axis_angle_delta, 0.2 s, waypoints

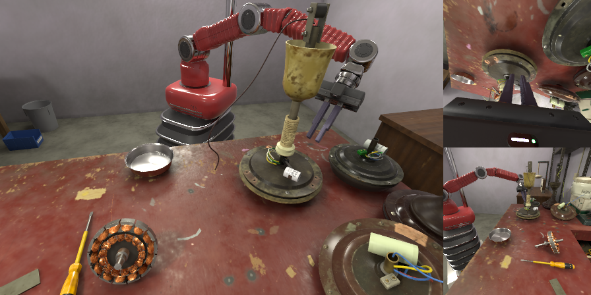R 381 695 133, 65 -17 -74, 22 97 -4, 17. Camera 1031 728 479, -73 -39 -57, -50 87 4

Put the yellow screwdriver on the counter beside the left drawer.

position: 0.7 0.1 -2.7; rotation: 0.81 0.10 -0.57 2.1
